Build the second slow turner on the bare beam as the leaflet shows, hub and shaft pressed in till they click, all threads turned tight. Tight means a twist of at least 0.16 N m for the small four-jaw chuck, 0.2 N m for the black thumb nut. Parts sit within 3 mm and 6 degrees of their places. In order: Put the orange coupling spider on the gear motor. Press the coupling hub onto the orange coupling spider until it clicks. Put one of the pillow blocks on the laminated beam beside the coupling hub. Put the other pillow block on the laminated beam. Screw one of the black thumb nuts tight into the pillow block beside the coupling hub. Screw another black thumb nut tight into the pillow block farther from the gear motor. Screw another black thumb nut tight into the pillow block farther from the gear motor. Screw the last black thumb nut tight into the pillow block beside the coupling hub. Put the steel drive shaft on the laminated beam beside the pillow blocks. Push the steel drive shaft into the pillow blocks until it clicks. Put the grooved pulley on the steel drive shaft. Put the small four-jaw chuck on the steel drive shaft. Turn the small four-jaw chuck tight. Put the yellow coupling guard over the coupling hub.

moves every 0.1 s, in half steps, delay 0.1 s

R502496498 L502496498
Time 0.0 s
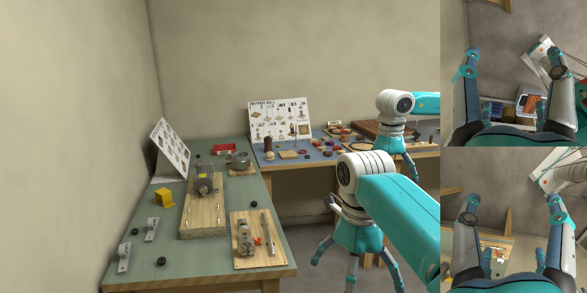C519 R613594433500600500448500415126t500427623i572500623m500572623r428500623e684554437 L555604354500600500552500586126t500573623i573500623m500427623r427500623e564563283

R502492498 L502492498
R502482498e499498508 L502480498e496498502
R502466498e497488512 L502466498e494488501
R504454500e497476510 L502454498e496476504
R504446498e496472506 L504446498e499470506
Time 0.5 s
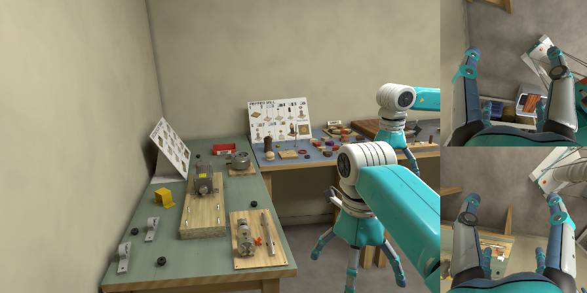C519 R613590433500600500448500415126t500427623i572500623m500572623r428500623e684553438 L555600354500600500552500586126t500573623i573500623m500427623r427500623e564562283

R502446498e496470504 L502448500e500470504
R500450498e496468504 L500452500e500468504
R500454500e498466504 L500452500e502464502
R502454500e498464502 L502452498e502462502
R502456498e498466502 L502456498e500466500
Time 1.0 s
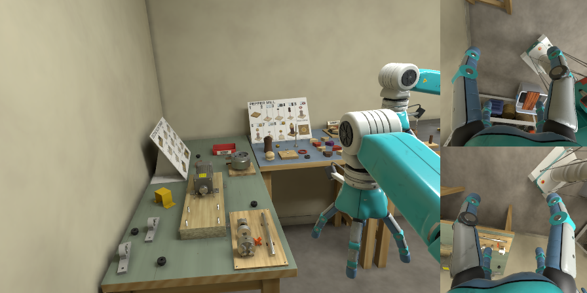C519 R613577433500600500448500415126t500427623i572500623m500572623r428500623e683544440 L555587354500600500552500586126t500573623i573500623m500427623r427500623e564553284

R502458498e498468504 L502458498e500468500
R500456498e498470504 L500456500e500466502
R500456500e496470504 L502454500e500466502
R502460500e496472506 L502460500e498470502
R502472498e499478508 L500474498e494476499
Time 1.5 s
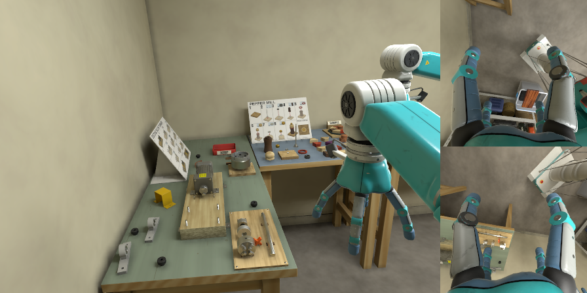C519 R613565433500600500448500415126t500427623i572500623m500572623r428500623e682535440 L555575354500600501552500585126t500573623i573500623m500427623r427500623e564543285

Re497494508 Le494492499
hold
R502496500
hold
R502494498
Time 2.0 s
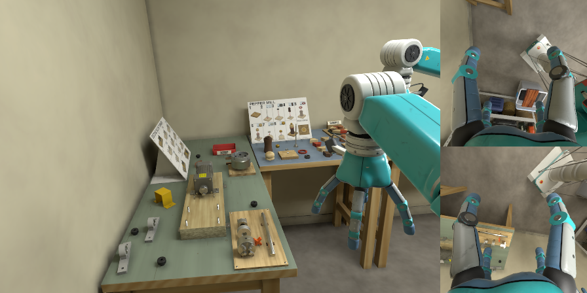C519 R613562433500600500448500415126t500427623i572500623m500572623r428500623e681533442 L554572354500600500552500585126t500573623i573500623m500427623r427500623e563541285

hold
B501500495
B504500486
B508500474
R504498500 L504496502 B511499464
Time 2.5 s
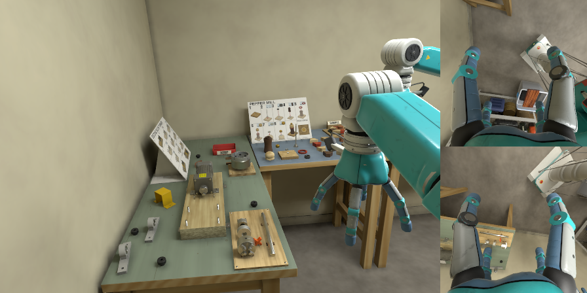C519 R615562435500600500446500416126t500427623i572500623m500572623r428500623e682533442 L554572357500600501554500584126t500573623i573500623m500427623r427500623e562541287

R504498502 B514498455
B516496448
L500498502 B519494443
B521492442
B523489445
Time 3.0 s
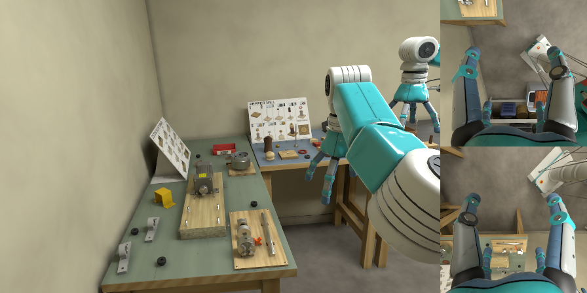C519 R636562448500600500428500430126t500427623i572500623m500572623r428500623e701533441 L559572387500600501572500570126t500573623i573500623m500427623r427500623e552541314

B524487445
B525485443
R502498500 B525483444
B524480445
R502498500 B523478447
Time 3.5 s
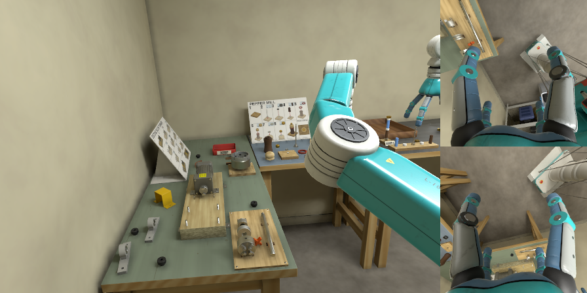C519 R663562462500600500412500453126t500427623i572500623m500572623r428500623e724533435 L573572424500600500588500547126t500573623i573500623m500427623r427500623e545541356

B522475451
B520473457
B517471464
B515469472
B512467481
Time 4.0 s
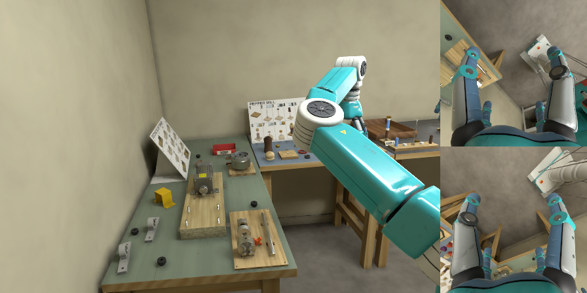C519 R689562467500600500403500476126t500427623i572500623m500572623r428500623e742533425 L592572453500600500597500524126t500573623i573500623m500427623r427500623e548541395

B508466490
R498496498 B504464501
B500463512
L499494492 B500463517
L497496494 B505463510
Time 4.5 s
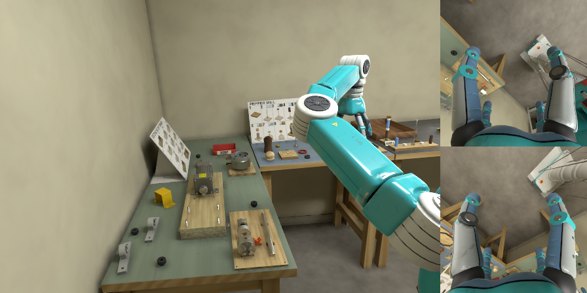C519 R694562469500600500402500482126t500427623i572500623m500572623r428500623e746533423 L597572461500600500598500518126t500573623i573500623m500427623r427500623e551541409

B514464513
B522464519
R496500506 B530464520
B538465521
B546466522
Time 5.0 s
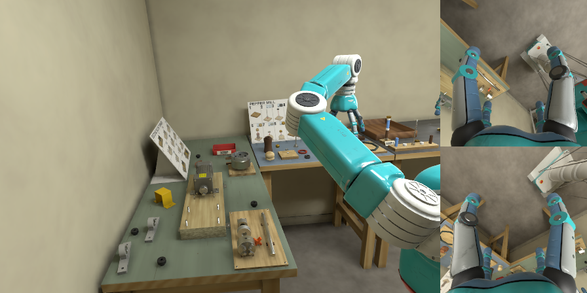C519 R695562482500600500401500485126t500427623i572500623m500572623r428500623e746533433 L597572476500600500599500515126t500573623i573500623m500427623r427500623e550541422

B552467522
B557468522
R498498500 B561469522
B564470522
B566471522
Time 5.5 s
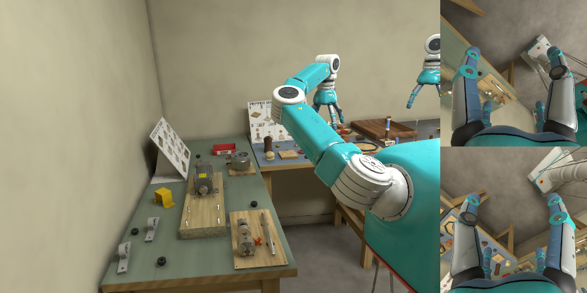C519 R691562514500600500401500485126t500427623i572500623m500572623r428500623e741533463 L593572508500600500599500515126t500573623i573500623m500427623r427500623e546541453

B567473522
B566474522
B564475522
B561476522
B557477523
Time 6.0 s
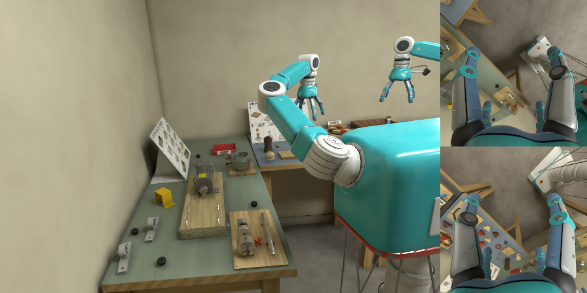C519 R686562547500600500401500485126t500427623i572500623m500572623r428500623e736533500 L588572541500600500599500515126t500573623i573500623m500427623r427500623e541541490

B551478523
B545478523
B538479523
B530480523
B522480523
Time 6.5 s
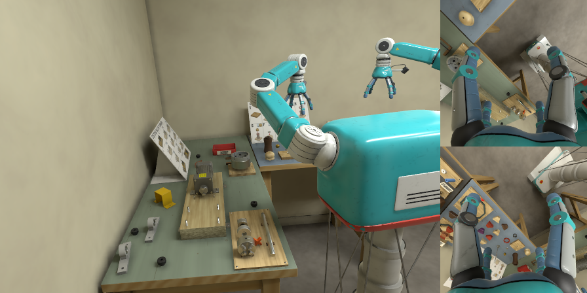C519 R682562574500600500401500485126t500427623i572500623m500572623r428500623e732533527 L584572569500600500599500515126t500573623i573500623m500427623r427500623e537541518

B513480524
hold
L499494494
hold
hold
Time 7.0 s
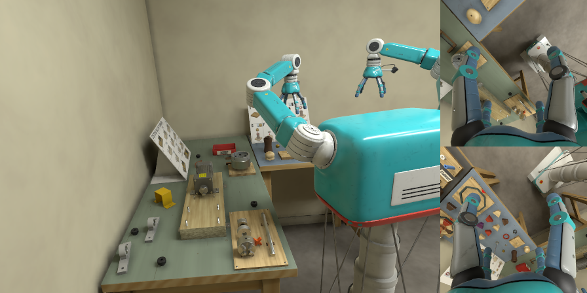C519 R676562583500600500402500481126t500427623i572500623m500572623r428500623e728533539 L578572573500600500598500519126t500573623i573500623m500427623r427500623e533540521

hold
hold
R498496496 L498498498
hold
hold
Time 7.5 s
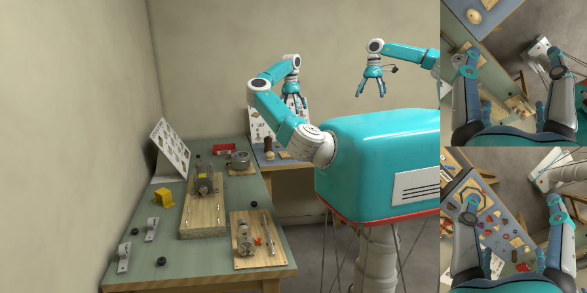C519 R676562583500600500402500481126t500427623i572500623m500572623r428500623e728533539 L579572574500600500598500519126t500573623i573500623m500427623r427500623e534541521

hold
B500500500
B501500504
B501500509
B503500518
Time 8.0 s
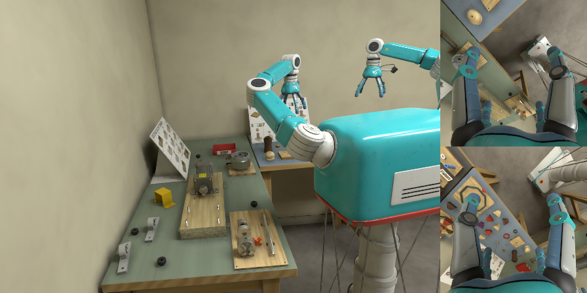C519 R676562584500600500402500481126t500427623i572500623m500572623r428500623e728533540 L578572575500600500598500519126t500573623i573500623m500427623r427500623e533541521

B505501528
B508501536
R496498502 L496498500 B510503541
B513504548
B515505551
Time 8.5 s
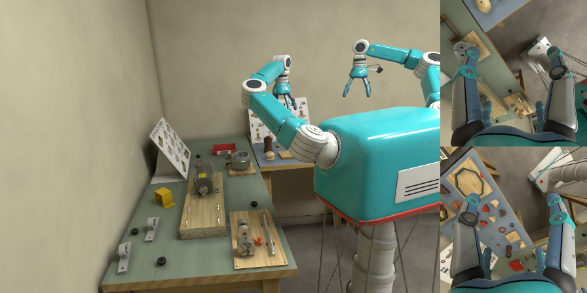C519 R661562593500600500405500469126t500427623i572500623m500572623r428500623e720533553 L565572572500600500595500531126t500573623i573500623m500427623r427500623e528541515

B517507553
B518509554
B520512554
B521514551
B523516553
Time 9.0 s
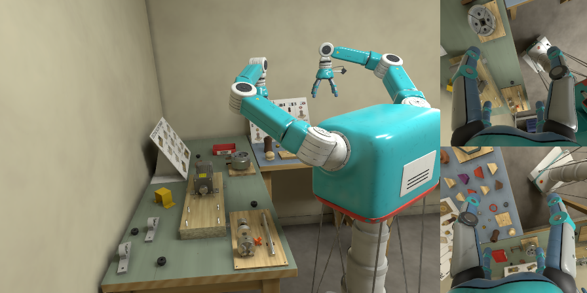C519 R628562606500600500414500448126t500427623i572500623m500572623r428500623e692533582 L540572563500600500585500552126t500573623i573500623m500427623r427500623e516541498

R500498498 B525519554
L498498498 B526521557
B526523561
B527526562
B527528561
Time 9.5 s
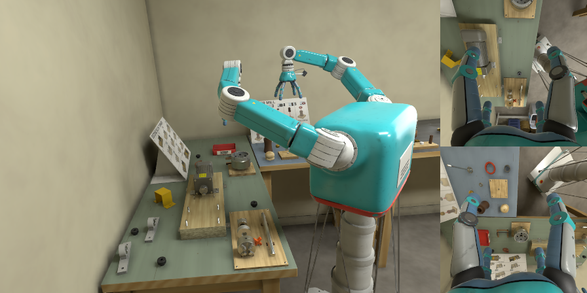C519 R584562613500600500433500426126t500427623i572500623m500572623r428500623e652533608 L511572546500600500567500574126t500573623i573500623m500427623r427500623e507541477

B527531561
B527533561
B526536560
R500498498 B525538557
B524541554
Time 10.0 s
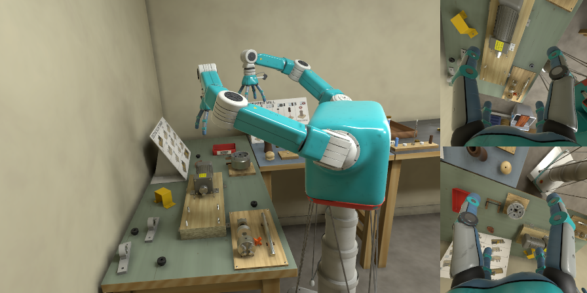C519 R530562605500600500461500408126t500427623i572500623m500572623r428500623e601533623 L484572518500600500539500592126t500573623i573500623m500427623r427500623e503541454

B522543550
B521545547
B519548543
B517550539
B516552533
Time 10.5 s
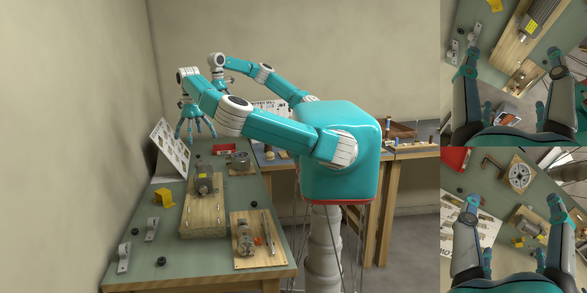C519 R495562590500600500484500401126t500427623i572500623m500572623r428500623e554533623 L470572494500600500516500599126t500573623i573500623m500427623r427500623e505541434

B514554527
B511556521
B509557515
R506496501 B507559508
L504496500 B504560501
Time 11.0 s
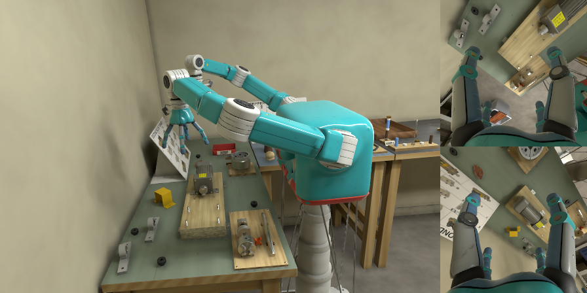C519 R469562572500600500503500400126t500427623i572500623m500572623r428500623e523533617 L463572474500600500497500600126t500573623i573500623m500427623r427500623e508541422

B501562494
B500563488
hold
hold
hold
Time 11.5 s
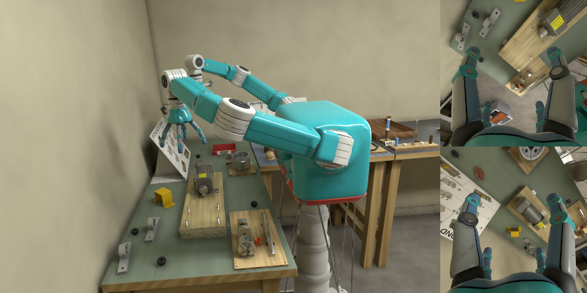C519 R471562576500600500500500400126t500427623i572500623m500572623r428500623e523533618 L461572478500600500500500600126t500573623i573500623m500427623r427500623e505541423

hold
hold
hold
hold
R510494505
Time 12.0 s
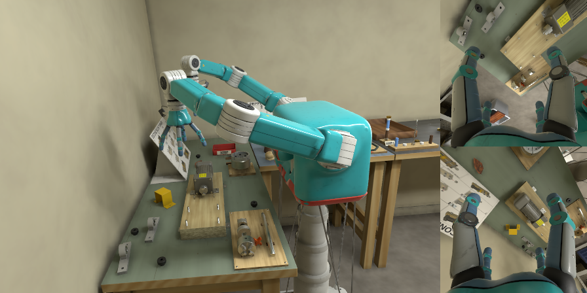C519 R466562570500600500504500400126t500427623i572500623m500572623r428500623e518533615 L461572472500600501495499600126t500573623i573500623m500427623r427500623e508541420

L506494501
R499498494
R496500496 Lt500493500i495500500m500505500r505500500 B500501492
R503498510500502500500 L497500510500502500500t500482505i481500505m500519505r519500505
R516496521 L504494522500504500500t500459505i474500505m500526505r526500505
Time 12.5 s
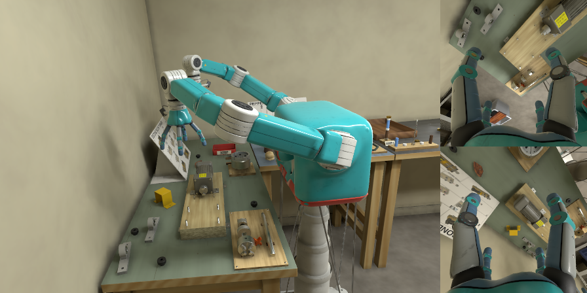C519 R468562571500600500502500400126t500427623i572500623m500572623r428500623e521533616 L461572473500600501497499600126t500571623i571500623m500429623r429500623e507541421

R511494511 L507494511t500459502i474500503m500526503r526500503
R501496492 L503498492500498500500t500471498i482500500m500526500r519500500
R497498492 L503498490t500484495i487500498m500525497r513500498
R498498496 L504498494t500491496i490500497m500525495r510500497
R500496496500498500500 L504496496i491500497m500524493r509500497
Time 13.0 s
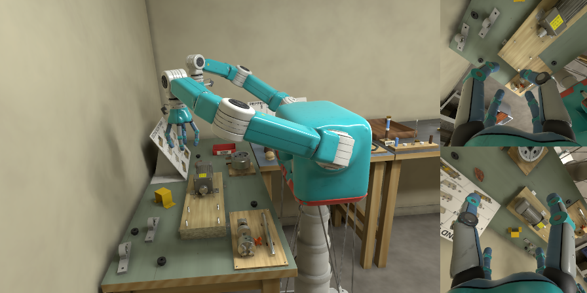C519 R471562575500600500499500400126t500427623i572500623m500572623r428500623e525533618 L461572477500600500500500600038t500521625i538500627m500470626r462500627e505541423

L502498496i493500497m500522490r507500497
R498498498 L500498496500498500500m500521488
R500498500 Lm500520487
Lm500518485
Lm500516484
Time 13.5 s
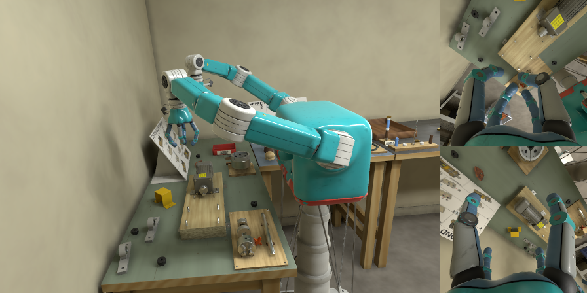C519 R470562575500600500500500400126t500427623i572500623m500572623r428500623e524533617 L461572477500600500500500600002t500518623i530500623m500503611r470500623e505541423

Lm500513484
Lm500508486
L504494500m500504489
Lm500501491
Lm500500492
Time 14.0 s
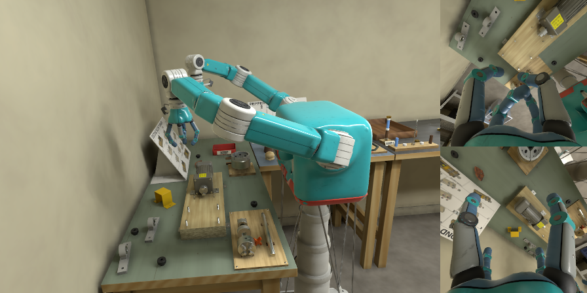C519 R470562575500600500500500400126t500427623i572500623m500572623r428500623e524533617 L462572477500600500500500600000t500518623i530500623m500518589r470500623e505541423

Lm500499492
Lm500499493
hold
hold
L504504496498500502500
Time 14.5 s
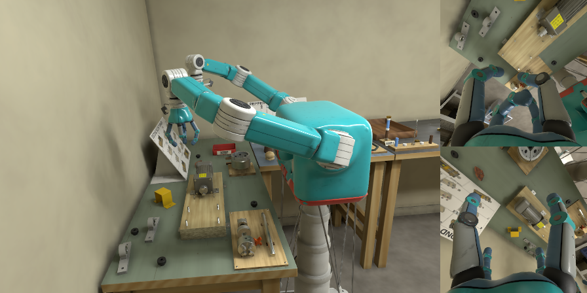C519 R470562575500600500500500400126t500427623i572500623m500572623r428500623e524533617 L462572477500600500500500600000t500518623i530500623m500517579r470500623e505540423

L507512493496500506500
L509518489493498507500
L513526485491498507500e506498476
L516534479491498507500e511496469
L522542476491498507500e511498465
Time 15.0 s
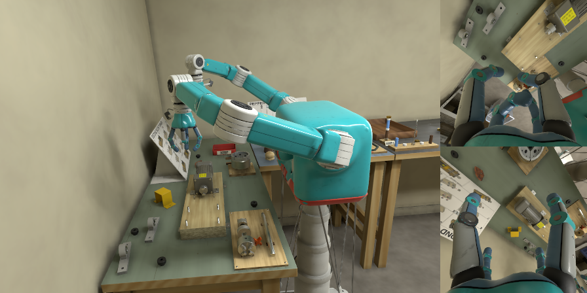C519 R470562575500600500500500400126t500427623i572500623m500572623r428500623e524533617 L463577474495600495499505600000t500518623i530500623m500517579r470500623e506541419

L529550470489498509500e511502461
L537558467489498507500e514504457
L545564464492500505500e516504455
L554568460492500503500e518504453
L564570459494502501500e520504454
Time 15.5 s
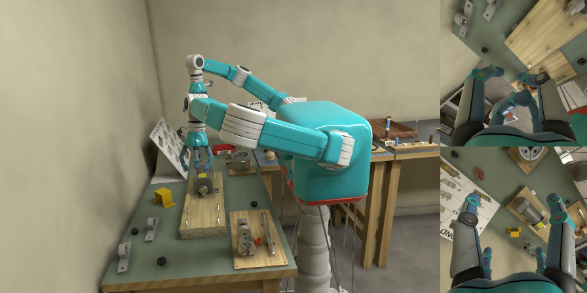C519 R470562575500600500500500400126t500427623i572500623m500572623r428500623e524533617 L472593465488598486497514599000t500518623i530500623m500517579r470500623e509541408

L572570458494502499500e522506454
L580568459496502496500e524504456
L584564459499502494500e525502460
L588556461499500492500e523504462
L587550467501500492500e521508466
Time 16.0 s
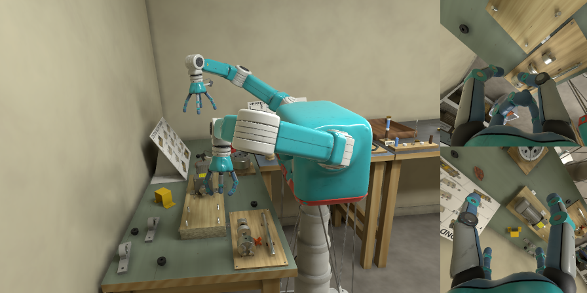C519 R470562575500600500500500400126t500427623i572500623m500572623r428500623e524533617 L493612453491598482499518598000t500518623i530500623m500517579r470500623e516542396

L581542471503500490500e521506470
L574532474503500490500e520504476
L562524479501500492500e514506481
L547516486501500494500e509506487
L531508493e507500491
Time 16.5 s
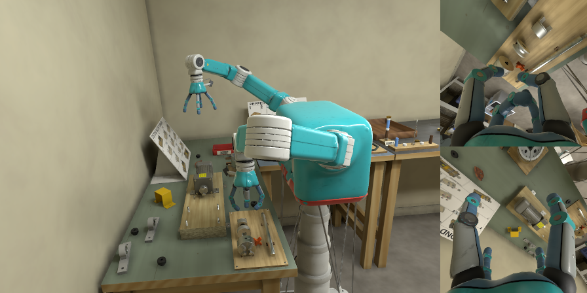C519 R470562575500600500500500400126t500427623i572500623m500572623r428500623e524533617 L513622446498599484500516599000t500518623i530500623m500517579r470500623e521543388

L516502495502500498500
hold
L502498500
hold
hold
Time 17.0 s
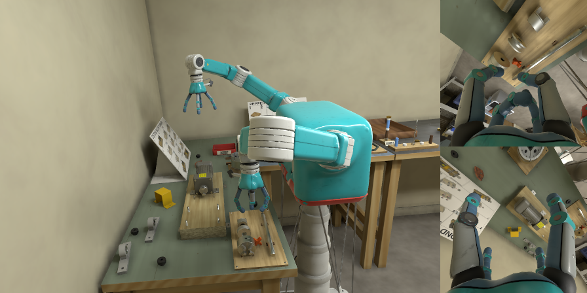C519 R470562575500600500500500400126t500427623i572500623m500572623r428500623e524533617 L516623446500599485501515599000t500518623i530500623m500517579r470500623e522544386

L504516504
L505538508498502500500
L505556510
L503562508
L504552502
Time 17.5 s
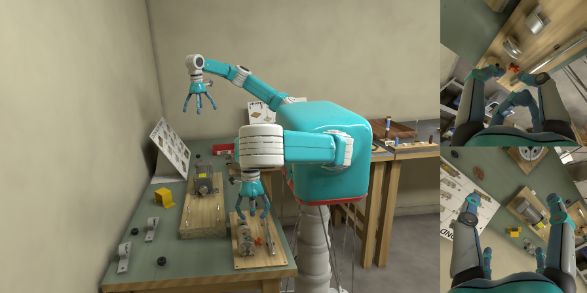C519 R470562575500600500500500400126t500427623i572500623m500572623r428500623e524533617 L516632447500599484502516599000t500518623i530500623m500517579r470500623e517548389

L502536498500500500500
L502518498
hold
hold
hold
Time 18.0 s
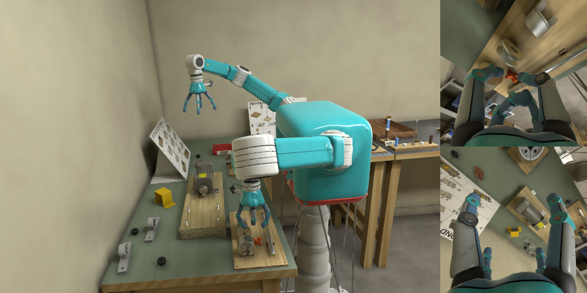C519 R470562575500600500500500400126t500427623i572500623m500572623r428500623e524533617 L516639447500599484502516599000t500518623i530500623m500517579r470500623e514555391

hold
hold
hold
L503504494500490500500e502498496
L505512488500482500500
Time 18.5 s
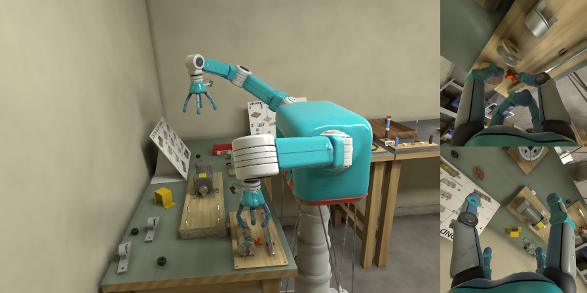C519 R470562575500600500500500400126t500427623i572500623m500572623r428500623e524533617 L516639447500599484502516599000t500518623i530500623m500517579r470500623e514554391

L507520485502476500500
L508526483502472502500
L507532485500478502500
L505536488500488500500
L503530492
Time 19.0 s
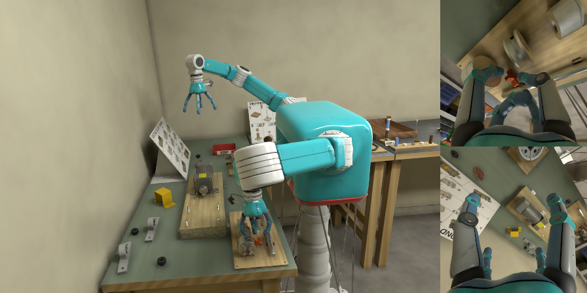C519 R470562574500600500500500400126t500427623i572500623m500572623r428500623e524533617 L518647443503599485480516597000t500518623i530500623m500517579r470500623e515559388

L502522496
L502510498
hold
hold
L502498500
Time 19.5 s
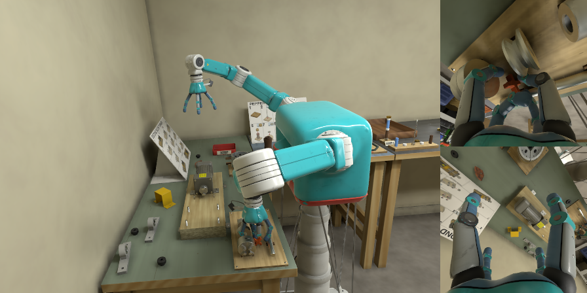C519 R470562575500600500500500400126t500427623i572500623m500572623r428500623e524533617 L518651442504599485480516597000t500518623i530500623m500517579r470500623e515563387

Lt500497500i492500500r510500500
Li490500502r510500502
Li490500502r510500502
Li489500501r511500501
Li487500499r513500498
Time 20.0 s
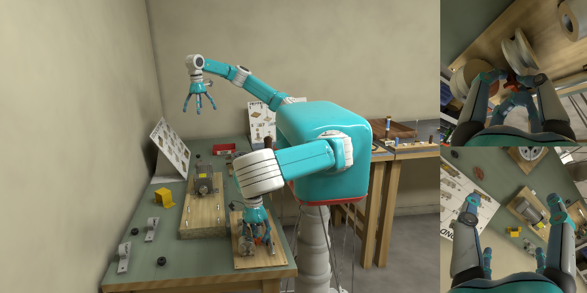C519 R470562575500600500500500400126t500427623i572500623m500572623r428500623e524533617 L518651442503599485480515597000t500515623i522500625m500517579r479500625e515563387

Li486500497r513500497
Li488500497r510500497
Li482500493r517500493
R502498500
hold
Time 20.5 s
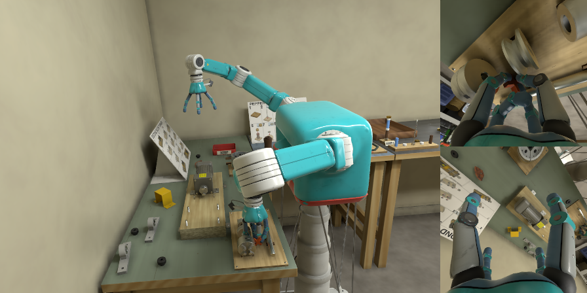C519 R470562575500600500500500400126t500427623i572500623m500572623r428500623e524533617 L518651443503599485480515597000t500515623i514500626m500517579r487500626e515562387

hold
L500480500
L498454502500498500500
L491428509500488500500e512448503
L482416521500474498500
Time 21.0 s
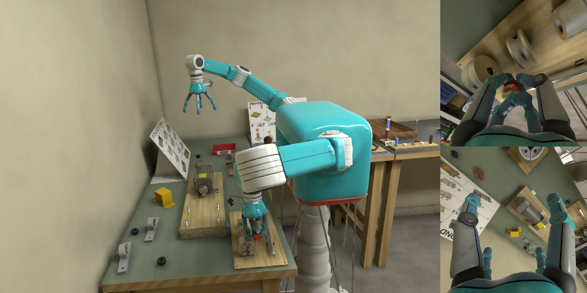C519 R470562575500600500500500400126t500427623i572500623m500572623r428500623e524533617 L517645443504599485478515596000t500515623i513500626m500517579r488500626e516559386

L467422539501448494500
L455440554499426492500
L451464562499416492500
L452484564501414492500e470498548
L455494562501414492500
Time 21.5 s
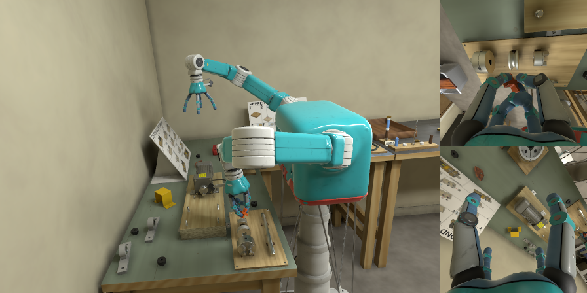C519 R470562575500600500500500400126t500427623i572500623m500572623r428500623e524533618 L508630454515598489435518573000t500515623i513500626m500517579r488500626e514550393

L455496562499414494500
L455498562499414494500
L455498562501414494500
L457498561501414494500
L457498561501414492500
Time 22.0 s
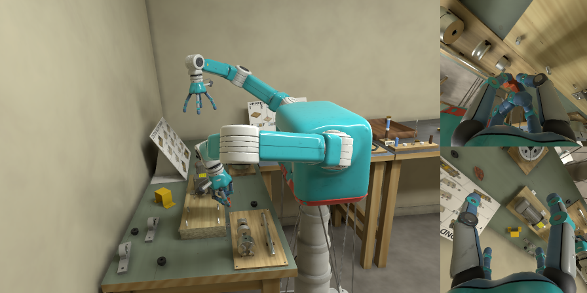C519 R470562575500600500500500400126t500427623i572500623m500572623r428500623e524533617 L494629473525597508403525496000t500515623i513500626m500517579r488500626e507552405

L455498560499414492500e484498541
L455498562499414494500
L457496563499414494500
L459496563501414494500
L457496563501414494500
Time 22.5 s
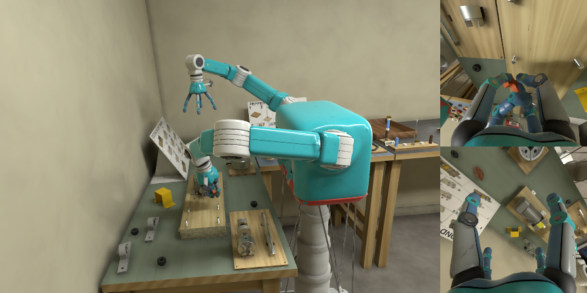C519 R470562575500600500500500400126t500427623i572500623m500572623r428500623e524533617 L482629490518595525438531428000t500515623i513500626m500517579r488500626e503552415

L459498561499416494500
L463502553499426494500
L472506544501440494500
L486518529500466498500
L495524514500488500500
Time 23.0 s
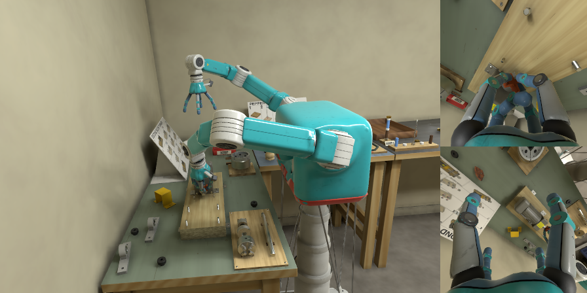C519 R470562575500600500500500400126t500427623i572500623m500572623r428500623e524533617 L471631504505595532497532405000t500515623i513500626m500517579r488500626e501549429

L501518510
hold
hold
hold
hold
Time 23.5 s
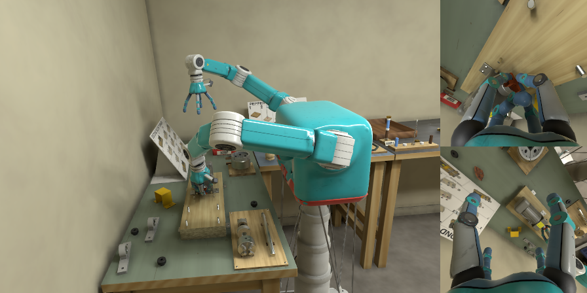C519 R470562574500600500500500400126t500427623i572500623m500572623r428500623e524533617 L471634505504595532499532405000t500515623i513500626m500517579r488500626e500551431

hold
hold
L504498498
L503498492
L501502488498502502500
